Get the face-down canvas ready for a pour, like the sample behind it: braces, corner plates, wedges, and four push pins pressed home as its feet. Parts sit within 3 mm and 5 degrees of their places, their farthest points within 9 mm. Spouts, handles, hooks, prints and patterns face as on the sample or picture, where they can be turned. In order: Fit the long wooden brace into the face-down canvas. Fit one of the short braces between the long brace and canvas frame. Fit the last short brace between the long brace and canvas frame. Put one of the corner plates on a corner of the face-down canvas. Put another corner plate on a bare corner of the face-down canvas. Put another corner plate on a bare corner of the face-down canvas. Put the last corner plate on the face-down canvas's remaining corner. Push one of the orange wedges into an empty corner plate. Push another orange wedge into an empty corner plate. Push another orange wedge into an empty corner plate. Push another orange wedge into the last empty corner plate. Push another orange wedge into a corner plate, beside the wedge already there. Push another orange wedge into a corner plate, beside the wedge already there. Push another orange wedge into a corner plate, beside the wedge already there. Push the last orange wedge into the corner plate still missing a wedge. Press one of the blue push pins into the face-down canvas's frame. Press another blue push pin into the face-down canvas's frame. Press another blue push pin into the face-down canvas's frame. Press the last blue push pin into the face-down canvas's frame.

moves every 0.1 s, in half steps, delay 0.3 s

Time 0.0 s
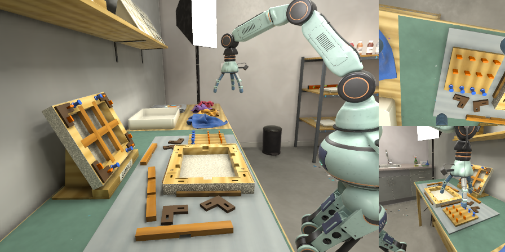C515 R556533562500600500459500409142t500418647i571541647m429541647e621450508

hold
B503502503
B509507512
B518515525
B527523537
B534528545
B538532550
B541535555
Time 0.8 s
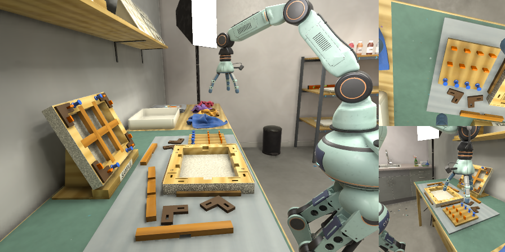C515 R545533555499600500464500407142t500418647i571541647m429541647e615450505

B541535556
B539533553
B534529546
B528524539
B521518529
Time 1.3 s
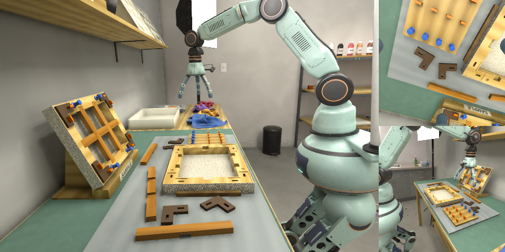C515 R504533520500600500484500401142t500418647i571541647m429541647e584450487

B513510518
hold
hold
hold
hold
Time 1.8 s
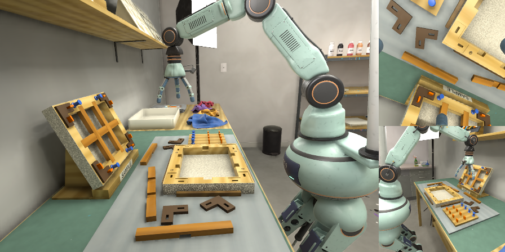C515 R485533497500600501495501400142t500418647i571541647m429541647e566450471

hold
hold
hold
hold
hold
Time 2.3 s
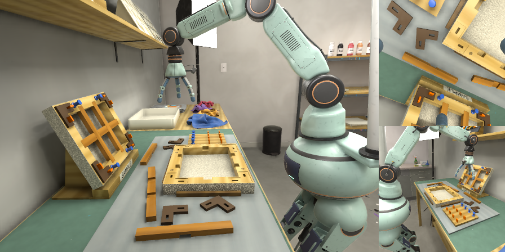C515 R486533498499600500495500400142t500418647i571541647m429541647e566450471

hold
E488503
E461510
E428519
E402526
E392529
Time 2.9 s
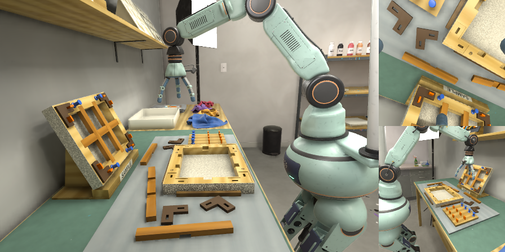C515 R486533498499600500495500400142t500418647i571541647m429541647e566450471

E402527
E431519
hold
hold
hold
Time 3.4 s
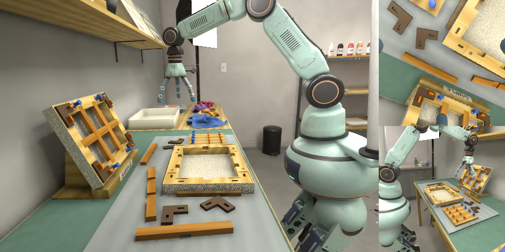C515 R486533498499600500495500400142t500418647i571541647m429541647e566450471

hold
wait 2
R500502500t500501500i499500500m501500500
R500508496500502500500t500512500i490494500m510494500
R498514492500504500500
R497520479497512499500t500510499i491495499m509495499
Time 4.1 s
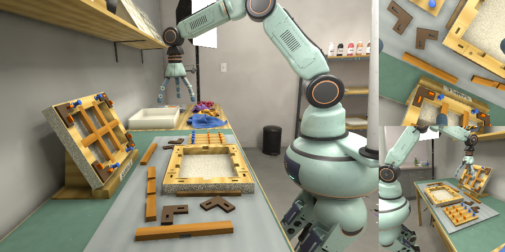C515 R486533498499600500495500400142t500418647i571541647m429541647e566450471

R496524467497520499500t500507499i491495499m509495499
R493524452497528499500t500506500i490495500m510494500
R492524440496534500500t500505500i490494500m510494500
R492522435495536498500t500506500i489494500m511494500
R493520433495536498500t500507500i490494500m510494500
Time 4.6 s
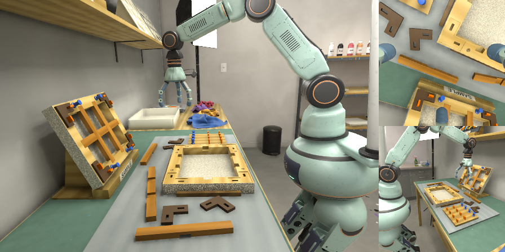C515 R485538492500600499483499401114t500434646i556532646m444532646e565451470

R492520431495538498500t500508500i490494500m510494500
R490518432494540496500t500509500i490494500m510494500
R491518434494538496500t500509500i490494500m510494500
R491516434494538496500t500509500i490494500m510494500
R492516431494538496500t500512500i496497500m504498500
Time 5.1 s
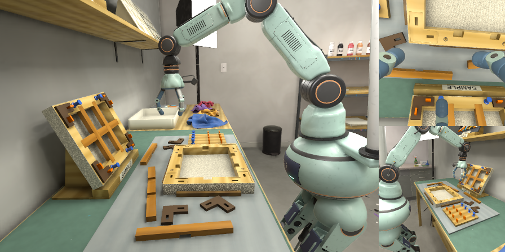C515 R483544472501600494446495416080t500446646i539523647m461522647e563452464

R492518431496538495500t500512500i496497500m505498500
R491520434496538495500t500512500i497498500m503498500
R490520432493540494500t500503499i493496498m507496498
R491518434495538494500t500514495i478488491m522487491
R492520431495538494500t500504499i495498499m505497499
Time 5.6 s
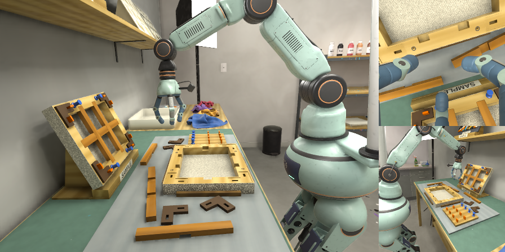C515 R481549455502599489422495438056t500462647i530517647m470517647e560453459

R490520432495538494500t500513497i489494496m511494496
R490522432495538494500t500496503i511506505m488507505
R492522435495538494500m489506504
R492522435495536494500i511506503
R493526433495536494500
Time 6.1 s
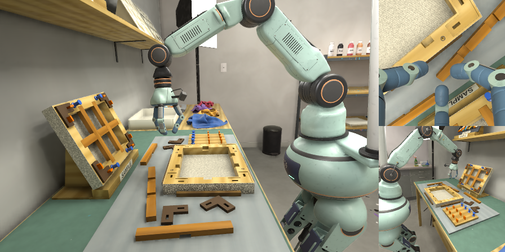C515 R478554436503599484404498471025t500475644i516509643m484509643e556457453

R492528435497536493500i502501500
R493532437496536491500
R492536440496534491500
R494540443497532493500
R493544446497530495500
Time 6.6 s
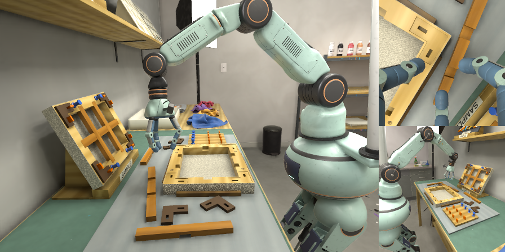C515 R476561418503598479400504505048t500468647i528516646m473516647e552462446

R494550454496526495500
R495554465496520495500
R498550481498510496500
R500546491499504498500
R501534497
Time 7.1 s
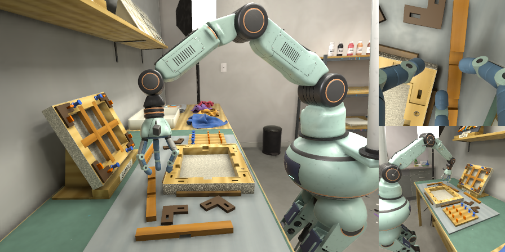C515 R474573403504597475406512532048t500468647i528516647m472516647e546471439

R500522500
R500510500
hold
hold
R500510500
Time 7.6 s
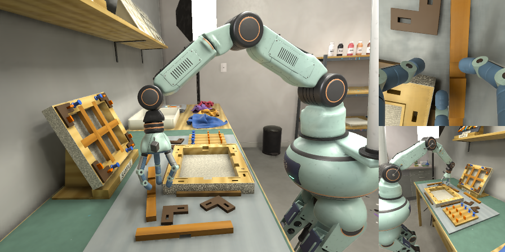C515 R474583401504597474407513535048t500468647i528516647m472516647e542476438

R500520500
R499526498
R499522498
R500514500
hold
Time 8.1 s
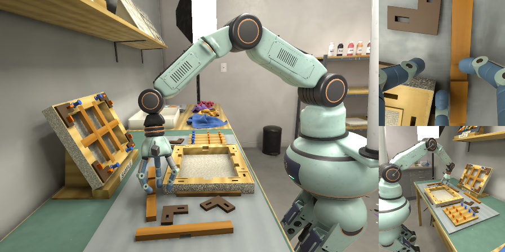C515 R474586401504597474407513535048t500468647i528516647m472516647e542478437

R494500505
R488500508
R485500509
R486498509
R494492505501500502500
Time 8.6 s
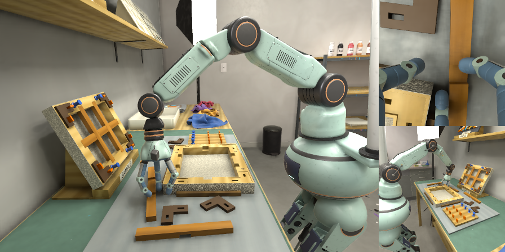C515 R473588402504597474407513535048t500468647i528516647m472516647e540480437

R500486500
R503482496
R503484496
R502490499
hold
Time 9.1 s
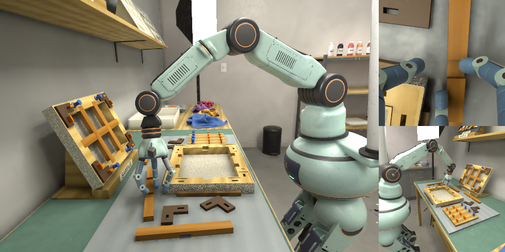C515 R471586403503597475407512535048t500468647i528516647m472516647e540480438

hold
hold
R500488500
R499476503500498500500
R492472512504488503500
R484478523510478507500
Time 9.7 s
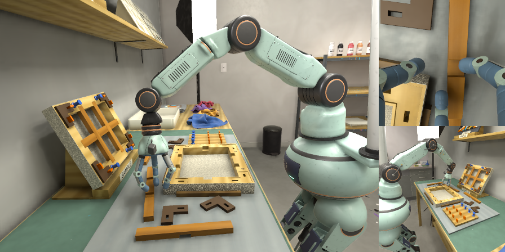C515 R472584403504597475407513535048t500468647i528516647m472516647e541479438

R476488538518464509500
R470500549523454511500
R467510553525452511500
R467518548523456507500
R478526532517468503500
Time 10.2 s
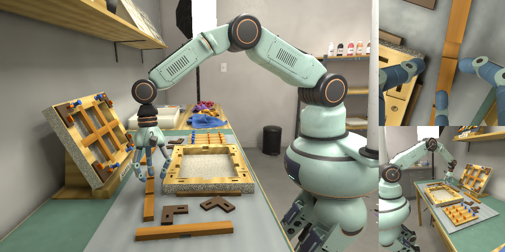C515 R468579410503599485401505515048t500468647i528516647m472516647e541478439

R490528516510484502500
R497516504
hold
R500500500
hold
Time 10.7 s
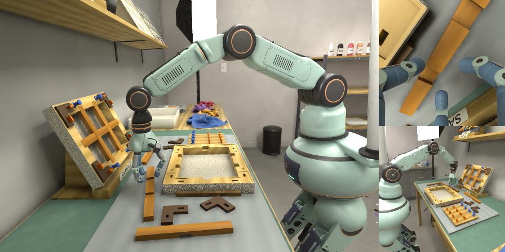C515 R462585419500600500401500486048t500468647i528516647m472516647e538485438

R500502500
R500514500
R500528500
R498532501500498500500
R498530501
R500518500
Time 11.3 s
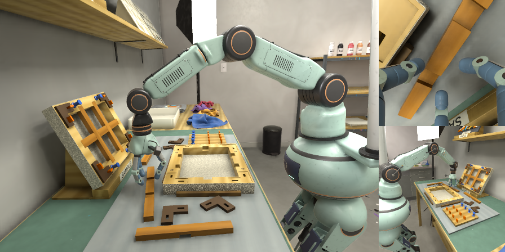C515 R462587419500600500401500487048t500468647i528516647m472516647e537485438

R500506500
hold
hold
Rt500505500i492496500m508496500
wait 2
Rt500504500i497498500
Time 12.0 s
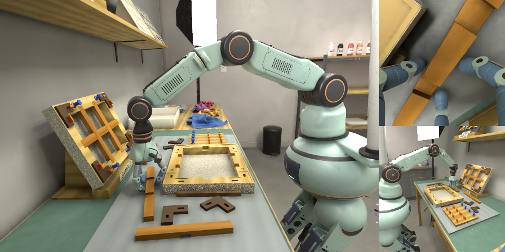C515 R461592419500600500401500486047t500468647i527516647m472515647e536489438

Rt500505499i498498500
Rt500505499i497497500m502498499
Rt500505498i497496499m503497498
Ri497495499m503496498
Rt500504497i497494497m503495498
Rm502495499
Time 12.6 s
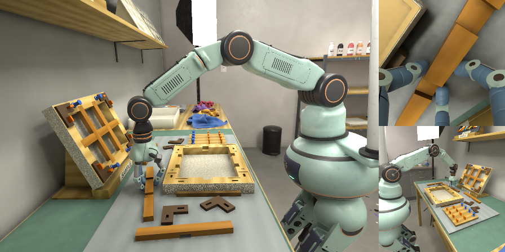C515 R461592419500600500401500486033t500474647i520512647m480512647e536489438

Ri497494497m501496500
hold
R500498500
R500484500
R503466501
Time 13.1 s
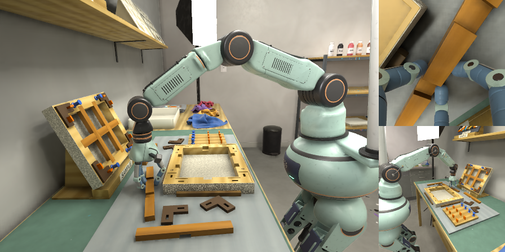C515 R461592419500600500401500486031t500472646i519510646m482510646e536489438

R517446512499502503500
R536436525500504504500
R560442543500508509500
R578458554501508511500
R585470560501508511500
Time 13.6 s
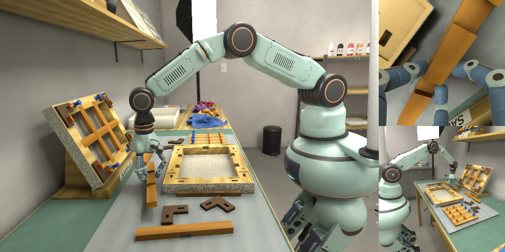C515 R464583421498600500401498487030t500472646i519510646m482510646e538483439

R589478562499510512500
R591488563499510512500
R594494564501510511500
R591500563501510511500
R590504562499510512500
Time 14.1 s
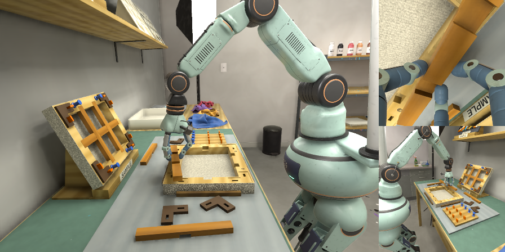C515 R488574438485599500401485496030t500472646i519510646m482510646e560454449

R578510554500508509500
R562516544500508509500
R539524526
R519526513
hold
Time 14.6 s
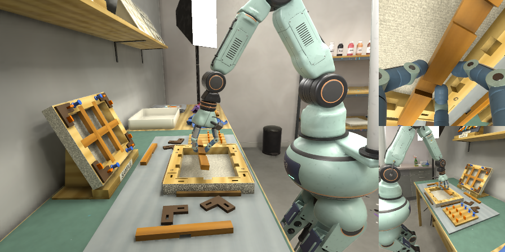C515 R508575452475597501403475504030t500472646i519510646m482510646e573445454

R501504502
hold
hold
R501502502504504505500
R501504502508506507500
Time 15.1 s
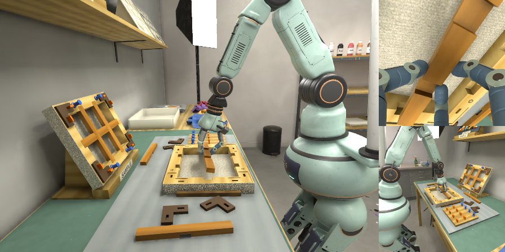C515 R512579455474597501404474505030t500472646i519510646m482510646e573445456

R503502501508506507500
R504502500508506507500
R502502499506504508500
R502504499505504506500
R500506500
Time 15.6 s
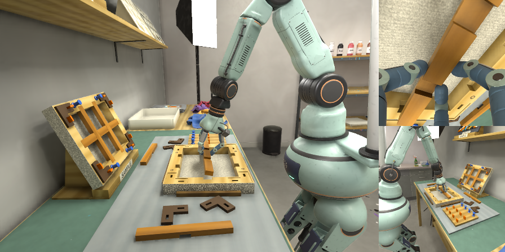C515 R512580456470595507405469507030t500472646i519510646m482510646e573444455

R500508500501500502500
R500506500
R501502497
R501502497
R499504498
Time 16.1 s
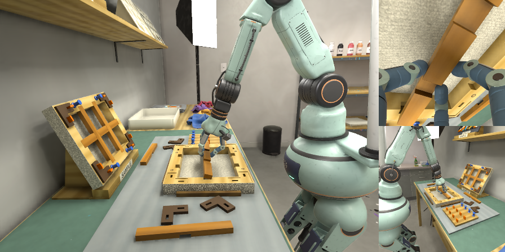C515 R513581456466594511406466508030t500472646i519510646m482510646e572445453

hold
R501500502498500501500
R501500502496500502500
hold
hold
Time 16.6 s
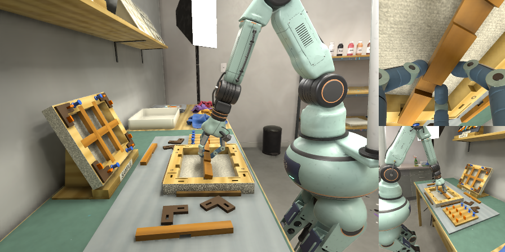C515 R513582455466594510407465508030t500472646i519510646m482509646e572445453

hold
Rt500501500i501501500m499501500
Rt500501500i500500501m500501500
Rt500498500i502501500m498501500
Rt500496500i503501500m496502500
Rt500490500i511505500m488507500
Rt500479500i521512500m479512500
Ri520512500m479512500
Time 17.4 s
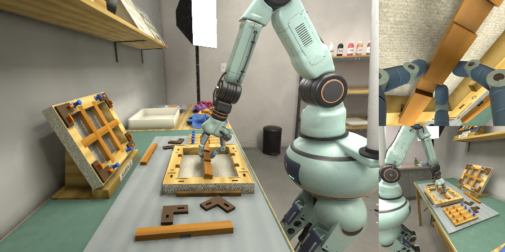C515 R513582455466594509407465509033t500471646i520511646m481510646e572445454

Rt500490500
Ri506504500
hold
Rm499501500
R500498500
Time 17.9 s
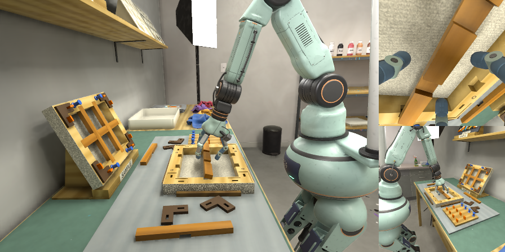C515 R513582455466594509407465509081t500450646i542524646m458524646e572445454

R501496502499500498500
R499492503499500494500
R498490501498500492500
R497490499498500490500
R501488497497500488500
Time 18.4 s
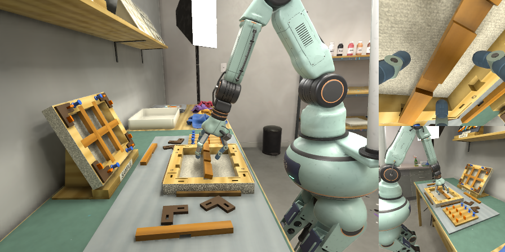C515 R513581456467594509406466509083t500450646i543524646m457525646e572445454

R507486492493500481500
R517486483493500475500
R522492472491500471500
R525496468491500471500
R521502475494500477500
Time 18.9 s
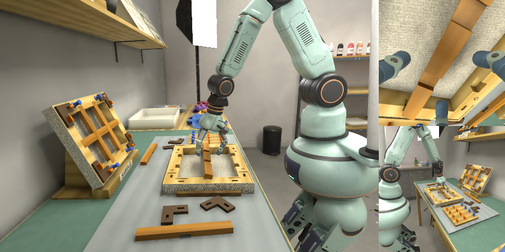C515 R514578455479598506403479510084t500450646i543524646m457525646e574444454

R515504484495500485500
R506502493
hold
hold
hold
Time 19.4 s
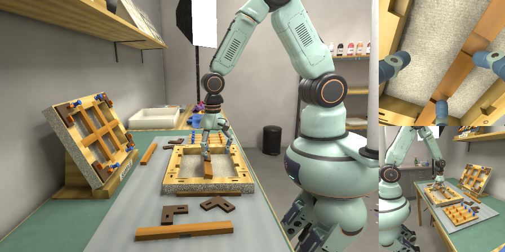C515 R520578448499600500401499511084t500450646i543524646m457525646e572446453

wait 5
R500504500
R498508501
R498508501
R500506500
R500508500
R500512500
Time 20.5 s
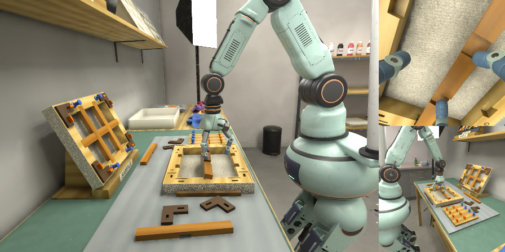C515 R519579448499600499401500511084t500450646i543524646m457525646e571446453

R500514500
R500516500
R500518500
R502524499
R502524499m500500501
